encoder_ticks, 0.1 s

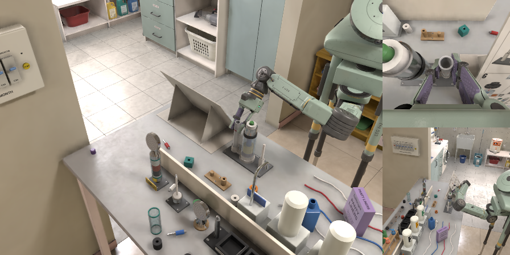R joints -12 112 75 120 106 99 -97, 622 -339 1023, 67 -11 -74, -17 -99 0, 23. Torso joints 619. Base. Camera 1626 188 1944, -61 -47 -64, -60 80 -1
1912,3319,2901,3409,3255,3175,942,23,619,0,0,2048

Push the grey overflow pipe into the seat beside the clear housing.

1913,3310,2916,3419,3267,3168,931,10,619,0,0,2048
